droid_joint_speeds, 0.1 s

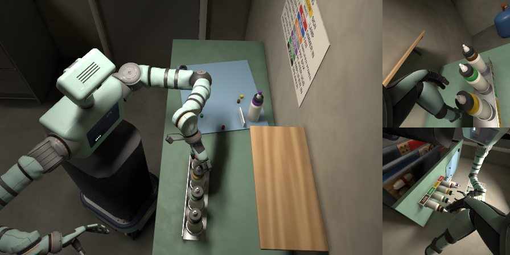R joints -30 78 53 122 146 -59 -95, 406 -378 247, 84 9 -53, -10 99 0, 81, tips 13 -10 103, 18 89 104, 3 90 105. L joints 90 49 -52 107 98 -107 90, 535 62 236, 0 0 -100, -96 29 0, 58, tips 13 -4 104, 20 -75 105, 5 -75 106. Torso joints 204. Base. Camera 791 -420 1306, -29 47 -83, 85 53 0

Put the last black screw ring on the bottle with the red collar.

[0.00, 0.00, 0.00, 0.00, 0.00, 0.00, 0.00, 0.00, 0.000, 0.000, 0.000, 0.000, 0.000, 0.000, 0.000, 0.000, 0.000, -0.17, 0.56, 0.42, 0.31, 0.46, 0.12, -0.75, 0.28, 0.000, 0.000, 0.000, 0.000, 0.000, 0.000, 0.000, 0.000, 0.000, 0.000, 0.000, 0.000, 0.00]
